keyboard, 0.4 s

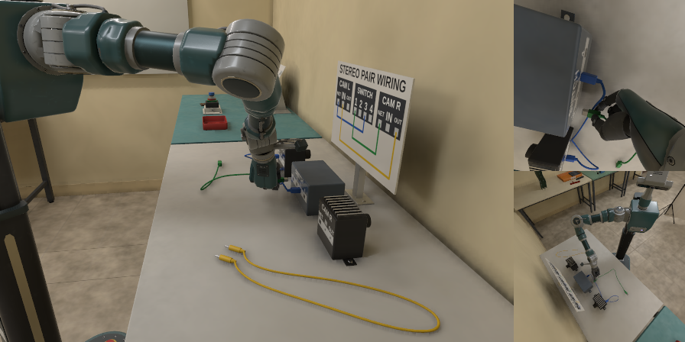R 56 404 968, 23 36 90, -11 93 -34, 0, tips 25 51 118, 23 73 128, 5 40 64, -10 38 59, -21 38 54. Base. Camera 463, 0 37 93, 100 0 0

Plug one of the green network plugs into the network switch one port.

> d16 r1 w2
